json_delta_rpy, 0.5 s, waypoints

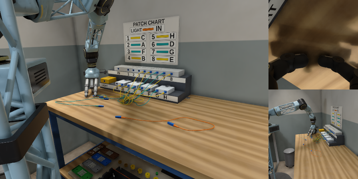R 843 -218 7, 4 0 -100, -98 18 -4, 16, tips 0 -21 158, 30 125 157, 0 19 160, -30 124 157. Base. Camera -366 -271 347, 94 -19 -28, -21 -98 -4

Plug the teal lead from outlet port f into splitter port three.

{"arm": {"position": {"x": -3.0, "y": 0.8, "z": -2.8}, "rotation": {"roll": 0.0, "pitch": -0.2, "yaw": 0.0}, "thumb": {"thumb_x": 0.0, "thumb_y": 0.1, "thumb_z": 0.0}, "index": {"index_x": 0.0, "index_y": -3.0, "index_z": 3.0}, "middle": {"middle_x": 0.0, "middle_y": -0.1, "middle_z": 0.0}, "ring": {"ring_x": 0.0, "ring_y": 0.1, "ring_z": -0.1}}, "base": {"forward": 0.1, "left": 0.0, "turn_left": 0.0}}
